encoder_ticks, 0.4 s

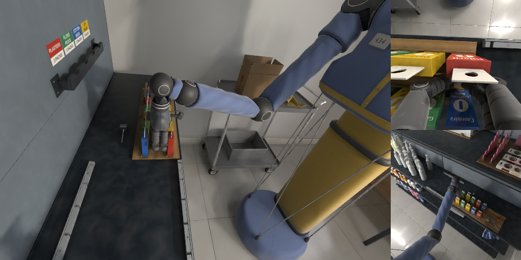R joints 34 -4 -9 79 2 -113 -75, 902 -108 46, -1 -1 -100, 13 99 -1, 11, tips 0 -12 177, 15 22 180, -15 21 180. Torso joints 939. Base. Camera 974 444 583, -29 -73 -63, -96 25 14
2431,2000,1949,2944,2075,765,1192,11,0,-12,177,15,22,180,-15,21,180,939,0,0,2048

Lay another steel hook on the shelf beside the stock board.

2434,1999,1949,2951,2074,756,1193,0,0,10,166,15,5,174,-15,4,174,939,0,0,2048
